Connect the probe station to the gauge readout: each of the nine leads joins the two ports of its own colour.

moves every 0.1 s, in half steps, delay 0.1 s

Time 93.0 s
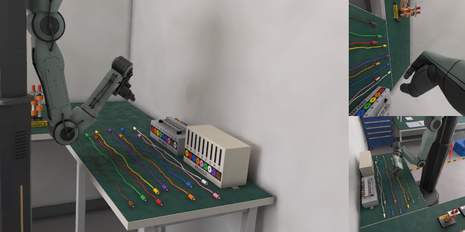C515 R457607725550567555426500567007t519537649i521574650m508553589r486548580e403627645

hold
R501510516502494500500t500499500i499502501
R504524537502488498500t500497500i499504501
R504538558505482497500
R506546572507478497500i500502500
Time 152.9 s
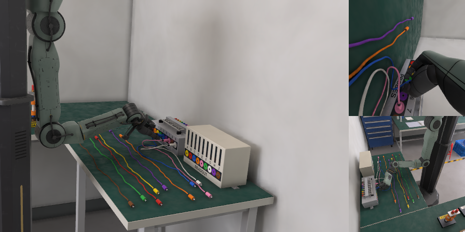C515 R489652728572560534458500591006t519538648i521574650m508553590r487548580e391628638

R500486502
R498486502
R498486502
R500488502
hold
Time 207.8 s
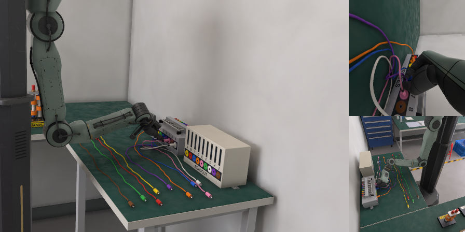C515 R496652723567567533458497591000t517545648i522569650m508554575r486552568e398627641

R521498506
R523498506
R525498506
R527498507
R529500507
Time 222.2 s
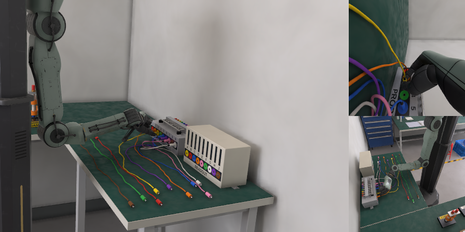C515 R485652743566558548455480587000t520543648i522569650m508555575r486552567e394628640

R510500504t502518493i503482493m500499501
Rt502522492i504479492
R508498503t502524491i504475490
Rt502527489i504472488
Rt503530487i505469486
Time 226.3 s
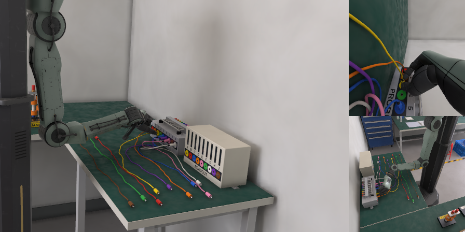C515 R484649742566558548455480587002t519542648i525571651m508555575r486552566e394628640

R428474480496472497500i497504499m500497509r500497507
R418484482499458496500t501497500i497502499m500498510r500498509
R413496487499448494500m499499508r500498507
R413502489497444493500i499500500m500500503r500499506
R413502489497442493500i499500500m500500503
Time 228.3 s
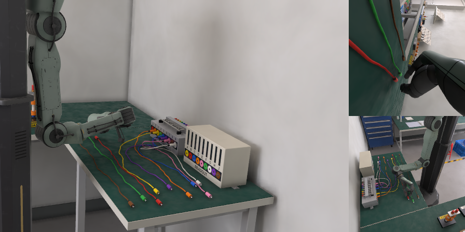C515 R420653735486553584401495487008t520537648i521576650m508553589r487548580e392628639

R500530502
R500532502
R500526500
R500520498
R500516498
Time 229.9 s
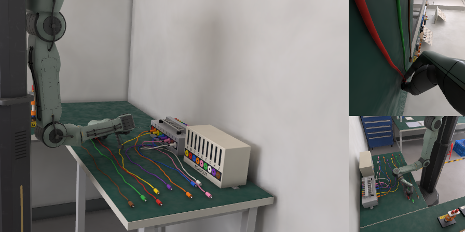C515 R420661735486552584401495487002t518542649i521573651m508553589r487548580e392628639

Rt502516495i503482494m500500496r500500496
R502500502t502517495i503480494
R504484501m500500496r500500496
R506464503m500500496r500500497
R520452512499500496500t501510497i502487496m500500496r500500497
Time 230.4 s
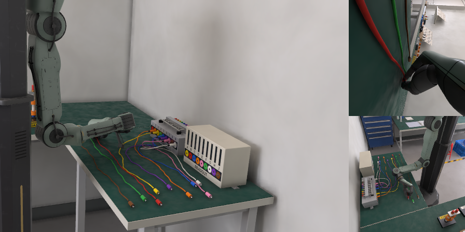C515 R420659735486553584401495487000t519545648i521571651m508553584r487548575e392628639

R539452521499502494500t501506498i501492497m500500496r500501497
R566456531499504492500t501505499i501493498m500500496r500501497
R588462541498506487500r500501497
R600460545499506484500r500501498
R604456544499508484500t501508497i502491497
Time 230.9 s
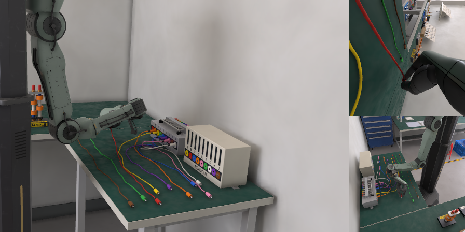C515 R437647743494555584401504490000t519544649i521571651m508553578r487550570e403626648

R605452540497508481500m500501498r500501498
R603452536497508481500t501509497i502490497r500501498
R601462536497508483500t501512497i502487496
R595476537496508485500t501515496i502484495
R581488536498506487500t501517495i502482494r500501500
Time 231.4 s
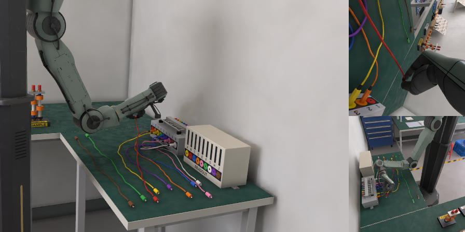C515 R466635754508557582402519496000t520545648i522571651m508554576r486551568e423618662

R568496532499506492500
R553502523499504494500t501513496i503485495m500500499
R538508515499502494500t501510497i502487496
R525514508t501507498i502490497r500500499
R513518504t500505499i501493498m500500501r500499500
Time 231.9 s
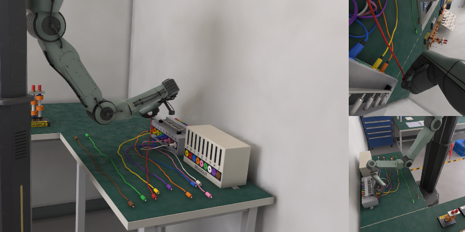C515 R482635761514557581403526498000t519545649i521571651m509554576r486552568e435610669

R504514501500502500500t500503499i501494498m500499503r500499502
Rm500499504r500499504
Ri500495499m500499504r500499504
Rt500505499m500500504r500499503
hold
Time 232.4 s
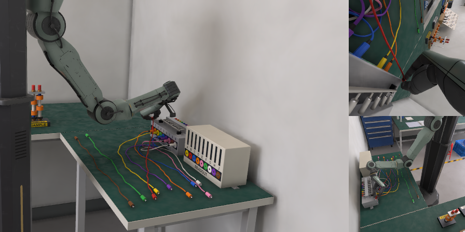C515 R484638761515557581403526499000t519544649i521571651m509553580r487550571e435610669

R500506500i501494498
R502510500
R504512501
R504512501t500504499i501496499r500500501
R502510498t501503499m499499501r500499502
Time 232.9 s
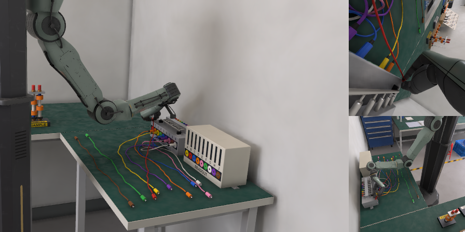C515 R484640761515557581403526499000t518544649i521571651m509553582r487550572e435610669

R502512500m499499502
Ri500497499m500500502r500499502
R500506500i500497499m500500502
Rt503506498m500500501r500500501
hold
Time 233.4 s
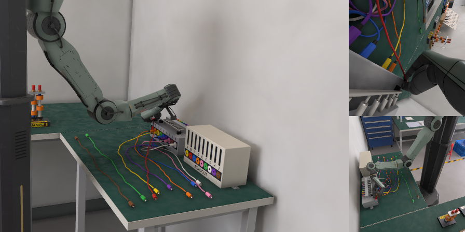C515 R485641761515557581403526500000t517542649i521570650m508552585r487549575e435610669

R498500500t504509497i501494498
R496494499t505519494i503485495m500500499r500501499
R492488499t506528489i505475490m500500497r500501497
R485480495t503522493i503480493m500500496
R475480490500504500500t502515495i499484494m500500496r500501497
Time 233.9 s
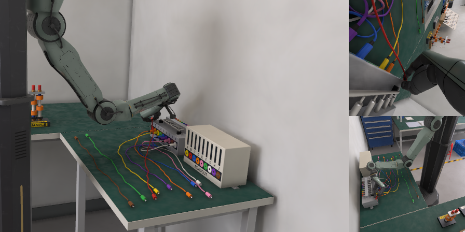C515 R483639761515557581403526499000t519546648i528570651m508552583r487550573e435610669

R466488486500518502500t505513496i496484494m500500496r500501497
R460496483501532504500t508515495i501482493m500500496r500501497
R458504483501544506500m500501497r500501497
R460508483503552507500t505520492i503479492m500501498r500501497
R469514489505556507500t503518494i503483495m500501498
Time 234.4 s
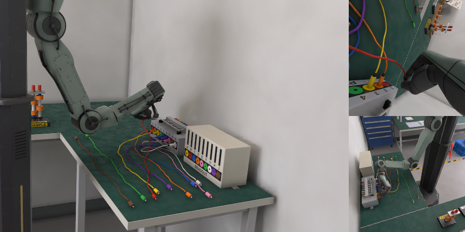C515 R474638756534558574406522526000t520545649i521570650m508553577r486551569e421619661

R481518495505558505500t503521492i503480493
R488520500505558505500t503524491i504477491
R492520501505556505500t504527489i505473489
R494520501505550505500t504530487i505471487
R497522504506544503500t505533485i506468485
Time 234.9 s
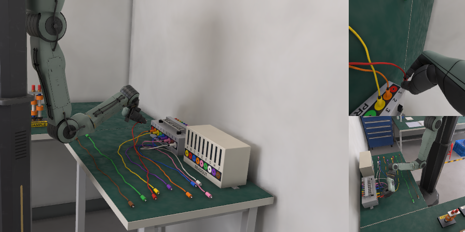C515 R471643754565558548432515572000t520545648i521570651m508554575r486552567e401626649

R509530508504536501500
R518538511502528500500
R520536512502516500500
R517528509502508500500
R510514504t506529487i504471487
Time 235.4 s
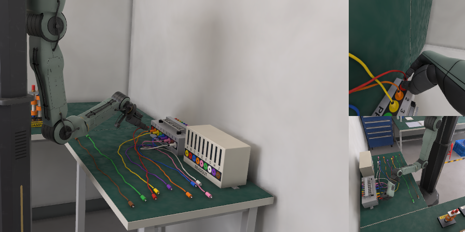C515 R475651756575559532454512588000t519546648i523570651m508554575r486552567e396627647

Rt506526489i504474489
R502500500t505519493i502481493m500501499r500501499
Rt505515495i503485495
hold
Ri502485495m500500501r500499500
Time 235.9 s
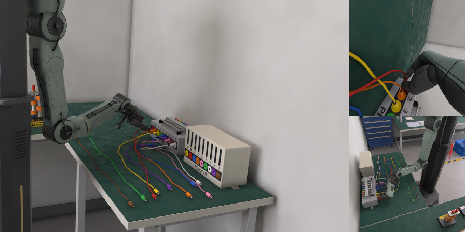C515 R476652756575558531454512588000t520545648i522570651m508555575r486553566e397627647

hold
R502500502
R506500503
R508500503
R506502503
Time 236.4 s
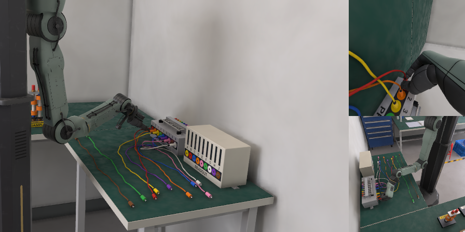C515 R477652756575558531454512588000t521545649i521570651m508555575r486552567e397627648

R506502503t502517494r500500501
R506500501
R506500503
R508500503t503518494i503482494
Rt503521492i504479492
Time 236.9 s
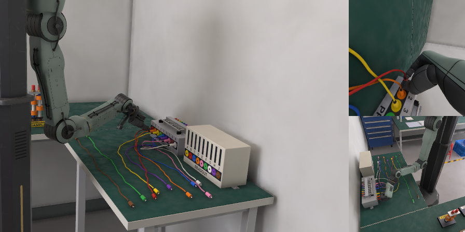C515 R478652757575559531454512588000t521545648i521571651m508555575r486552567e398627649

R506498503t503525490i504476490
Rt503528488i504473488
Rt503531487i505470487
R504498501t504534485i506467485
R494498497i504467484
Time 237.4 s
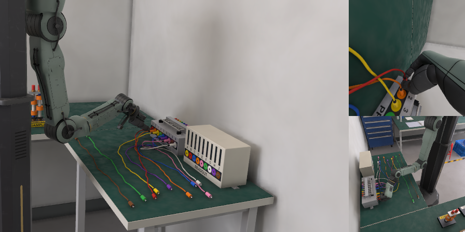C515 R478652757575559531454512588000t521546648i523570651m508555576r486552567e398627649

R485498493
R481500491t505530486i506469486
R485502491t504523491i504476490m500500499r500501499
R492498497t503516494i502483494
Rt503515495i502484494r500500499
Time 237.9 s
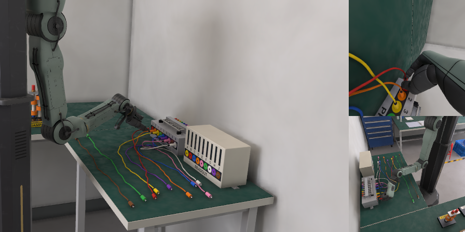C515 R475652755575558531454512588000t520546648i523571651m508555575r486552567e396627646

hold
R500502498m500500501r500499500
hold
R506500503500500502500
R511500506497498504500
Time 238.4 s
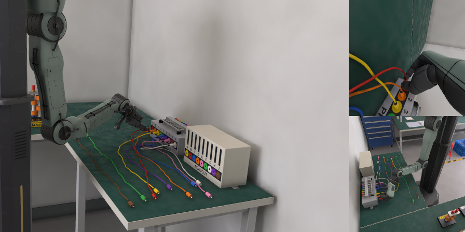C515 R475652755575559531454512588000t520545649i521570650m508555575r486552567e396627646

R513500506497498504500
R510500504499498504500
R506500501
R506500501
R506500503
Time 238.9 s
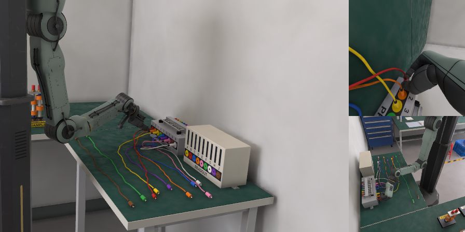C515 R477652756573561532452512587000t520545649i521570650m508555575r486552567e399627649

R507500505
R507498505
R508498503t502518493i503483494r500500501
Rt502522492i503479493
Rt502525490i504476491
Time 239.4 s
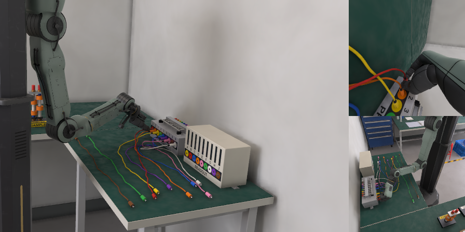C515 R478653757573561532452512587000t520545648i522570650m508555575r486552567e400626650

R506500503t503527489i505473489
Rt504530486i506470486
Rt504533484i507467484
Rt504533485
R510498502
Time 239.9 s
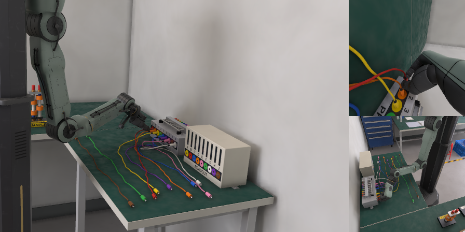C515 R478653757573561532452512587000t520546648i521570650m508555576r486552567e400626650

R516496503500500500500
R517496505
R517496505
R521496506
R523496506
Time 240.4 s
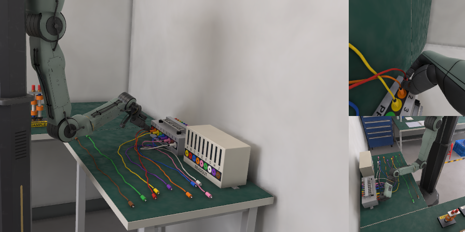C515 R479652757572562532452512587000t521546648i521570650m508555576r486552567e401626651

R525496506
R529496509
R529496509
R528494505
hold
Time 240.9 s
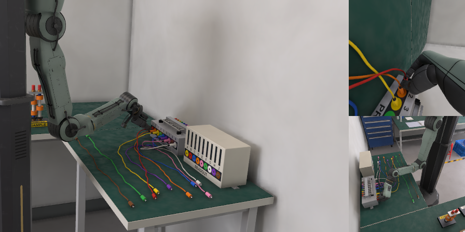C515 R480652758571562532451512587000t521546648i521570650m508555576r486552567e402626652

hold
R519496505
R510498504
R502498500
R496500499
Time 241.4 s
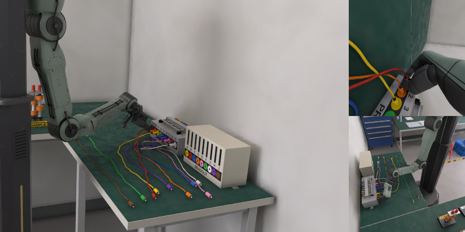C515 R480652758572562532452512587000t521547648i521571650m508555576r486552567e401626652

R496500499
hold
R496498499t503525489i505472488r500500499
hold
Rt504529487i506469486
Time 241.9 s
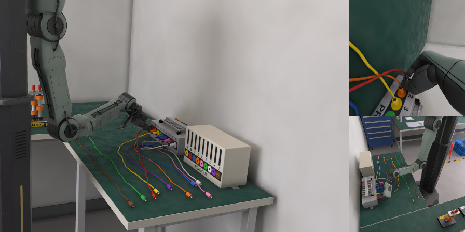C515 R480652758573561531453512587000t520546648i523571651m508555576r486552567e401626651

Rt504532486i504466484
Rt503525490i503473489
Rt502509497i503491497
R496496499t501500500i499501500
R492492499t501499500i497503500
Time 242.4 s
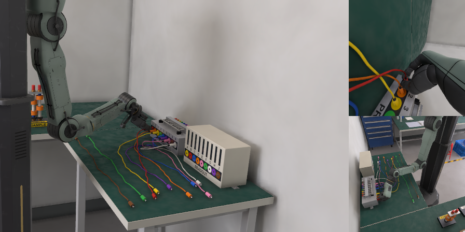C515 R480652757573561531453512587000t520546648i526570651m508555576r486552567e401626651

R487484496t501499500i499501500
R474472487t500500499i499500500
R459462479500496500500t500498499i499502499
R438460473502480500500t500494500i499504499m500499504r500499504
R420464472504464501500t499494501i498502500m500499507r500497507
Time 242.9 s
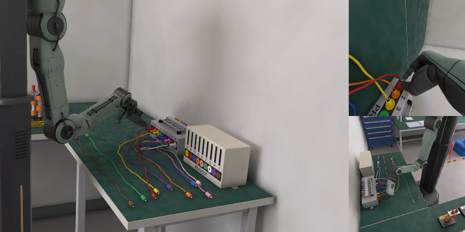C515 R472645754571561534449511586002t521543648i523574650m508555576r486552567e398627648

R411470473508450501500m500500507r500497509
R409476472510442502500t499498501m500500507r500498508
R407484474508440503500m500500503
R407490476507440505500m500500503r500500503
R408498478507440505500m500500502
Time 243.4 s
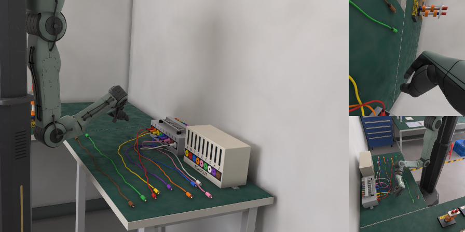C515 R446638748545558568415506552008t520538649i521575651m508554585r487548578e391628639

R410504479507438505500m500500502
R412512481505438507500m500500502r500500501
R414518483505440509500
R420524484503446509500m500499502
R427530486503452509500
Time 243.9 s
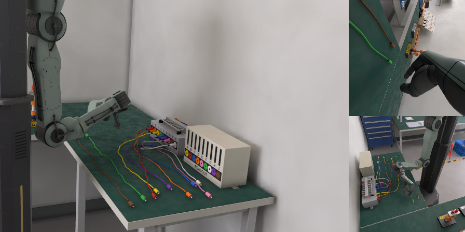C515 R419641743499554584400499499008t519538649i521575651m508553588r487548580e392628640

R445542491501462506500
R465552494501474504500
R482546497500486502500
R494534499
R498518500
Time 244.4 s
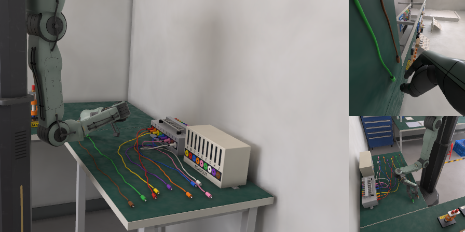C515 R408652741476553581404496474007t519538649i521575651m508553590r487548580e393628642

hold
hold
hold
R500516500500498500500
R500530502
R500532502
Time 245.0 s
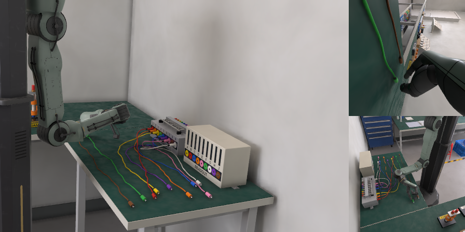C515 R407655741475553581404496473007t519538649i521575651m508553590r487548580e393628642

R500528500
R500520498500500500500
R500514498
hold
R500506500t501499500
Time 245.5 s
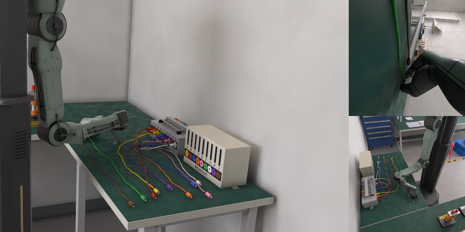C515 R407661741475553581404496473007t519538649i521575651m508553590r487548580e394628642

Ri499500499
Ri500500499
Rt502502500i501496500
Rt502505500
Ri501494500
R500504502t501505500i501493499
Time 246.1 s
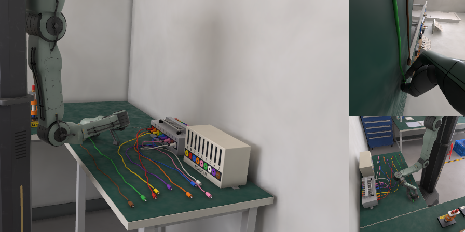C515 R407661741475552581404495473005t518540649i521575651m508553590r487548580e393628642

Rt502506498i502490497m500500499r500500499
Rt502512496i503484495m500500496r500500497
R502502500t502516494i503480493r500500496
R504482501m500500496r500500496
R508462503t501513496m500500496r500500496
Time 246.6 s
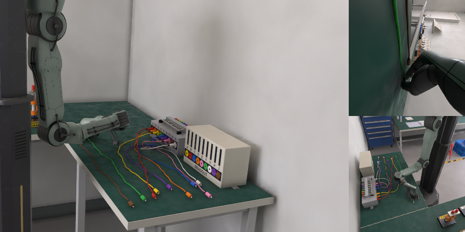C515 R407661741474553581404495473000t519545648i521571650m508553586r487548576e394628642

R526450513499504496500t501509497i502487496m500500496r500500497
R551450523497506491500t500505499i501492498m500500496r500501497
R579456534496508489500m500500496r500501497
R602462542496512487500t501506499m500500496r500501497
R615460542495514483500t501507498m500500497r500501497
